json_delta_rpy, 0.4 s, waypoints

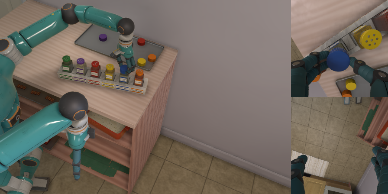R 509 -252 1150, 0 0 -100, 0 100 0, 126, tips 0 -75 146, 12 74 147, -12 74 147. L 590 300 1002, 0 0 -100, -72 70 0, 36, tips 0 26 145, 12 -28 147, -12 -27 146. Base. Camera 666 -685 1947, 3 65 -76, 100 5 8

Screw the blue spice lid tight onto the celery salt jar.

{"right": {"position": {"x": 0.4, "y": 0.0, "z": -0.3}}, "left": {"position": {"x": 0.2, "y": 0.0, "z": -1.2}, "rotation": {"roll": 0.0, "pitch": 0.0, "yaw": -14.5}, "grip": 0.17, "thumb": {"thumb_x": 0.0, "thumb_y": -19.6, "thumb_z": -6.8}, "index": {"index_x": 0.0, "index_y": 15.8, "index_z": -3.9}, "middle": {"middle_x": 0.0, "middle_y": 14.8, "middle_z": -3.7}}, "base": {"forward": 0.5, "left": -0.2, "turn_left": 0.0}}
